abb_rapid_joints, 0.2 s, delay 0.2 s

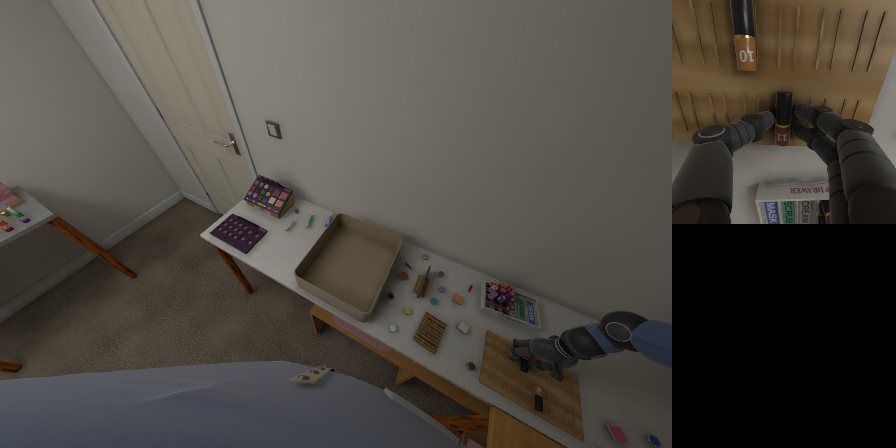R joints 73 73 -120 104 -45 -16 39, 494 -580 29, 0 -1 -100, 22 98 -1, 25, tips 0 -25 176, 15 23 178, -15 23 178. Torso joints 935. Base. Camera 128 15 967, 61 22 -76, 33 -95 -1
MoveAbsJ [73.2,73.3,-120.3,104.1,-45.4,-15.6,38.6], vmax, fine, tool0;
g_MoveTo 25.3;
Set_thumb [0.0,-24.8,176.4];
Set_index [15.2,23.2,177.7];
Set_middle [-15.2,22.8,178.3];
Set_torso [935.2];
Set_base [0.0,0.0,0.0];

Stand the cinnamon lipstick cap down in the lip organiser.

g_MoveTo 15.1;
Set_thumb [0.0,-19.8,176.4];
Set_index [15.2,17.4,177.7];
Set_middle [-15.2,18.1,177.9];
